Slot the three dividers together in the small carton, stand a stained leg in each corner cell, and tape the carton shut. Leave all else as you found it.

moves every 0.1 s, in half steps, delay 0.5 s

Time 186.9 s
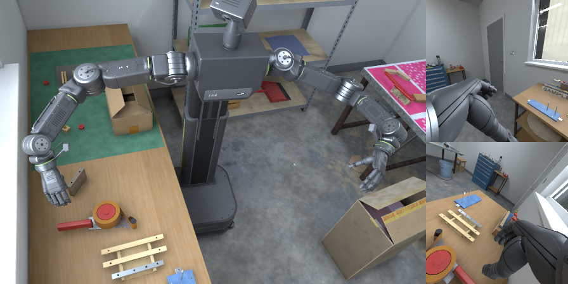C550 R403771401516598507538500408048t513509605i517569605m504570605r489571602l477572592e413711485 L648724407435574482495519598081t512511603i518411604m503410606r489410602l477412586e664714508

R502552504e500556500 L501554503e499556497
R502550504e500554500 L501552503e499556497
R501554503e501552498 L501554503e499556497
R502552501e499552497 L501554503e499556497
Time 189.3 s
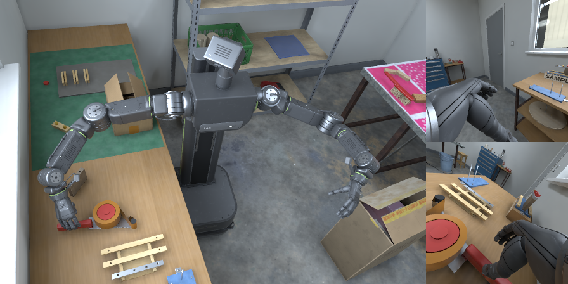C550 R403814401516598507538500408048t513509605i517569605m504570605r489571602l477572592e413757485 L648767407435574482495519598081t512511603i518411604m503410606r489410602l477412586e664760508

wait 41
R501504503
R501514503
R502530501
R502546501
R499560502e509512484
R498568503e510538482
R499568502
R502562501
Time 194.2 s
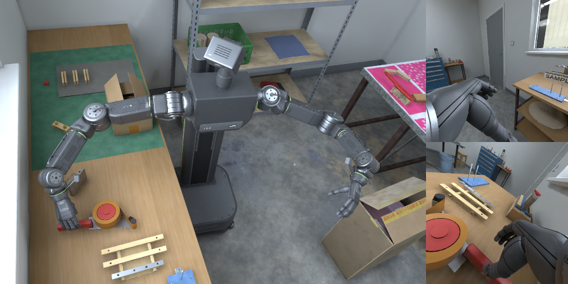C550 R403816401516598507538500408048t513509605i517569605m504570605r489571602l477572592e413757484 L648767407435574482495519598081t512511603i518411604m503410606r489410602l477412586e664760508

R504548501
R504534501
hold
hold
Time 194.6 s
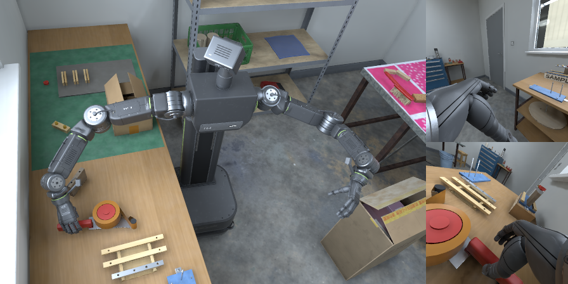C550 R403826401516598507538500407048t513509605i517569605m504570605r489571602l477572592e415761482 L648767407435574482495519598081t512511603i518411604m503410606r489410602l477412586e664760508

R501502503
hold
hold
hold
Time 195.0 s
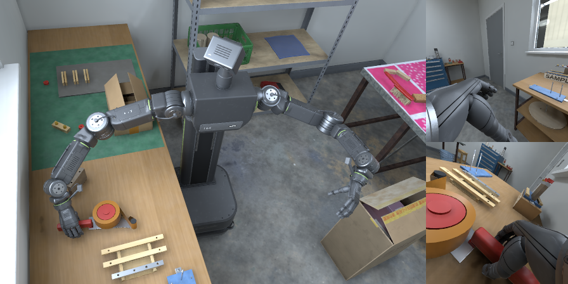C550 R403833401516598507538500408048t513509605i517569605m504570605r489571602l477572592e416767481 L648767407435574482495519598081t512511603i518411604m503410606r489410602l477412586e664760508

Rm499500500
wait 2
Rt500504500i500496500m500496500r500495500l500495500
Ri500495500m500495500
Rt500505500i500495500m500495500r500495500l500495500
Rt500504500i500495500m500495500r500495500l500495500
Rt500504500i500495500m500495500r500495500l500495500
Rt500504500i500495500m500495500r500495500l500495500
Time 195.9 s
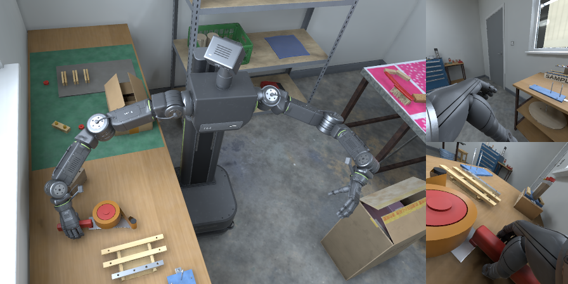C550 R403833401516598507538500408047t513510605i517569605m503569605r489570602l477571592e416767481 L648767407435574482495519598081t512511603i518411604m503410606r489410602l477412586e664760508

Rt500504500i500495500m500495500r500495500l500495500
Rt500505500i500495500m500495500r500495500l500495500
Rt500505500i500495500m500495500r500495500l500495500
Rt500505500i500494500m500495500r500495500l500495500
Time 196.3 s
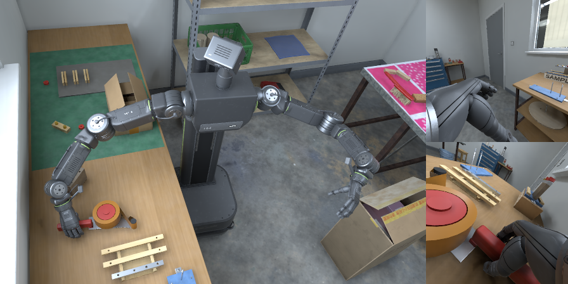C550 R403833401516598507538500408035t513515605i517562605m503563605r489563602l477564592e416767481 L648767407435574482495519598081t512511603i518411604m503410606r489410602l477412586e664760508

Rt499500500i500494500m500495500r500495500l500495500
Rt500499500i500494500m500495500r500495500l500495500
Ri500499500m500495500r500495500l500495500
Rm500495500r500495500l501495500
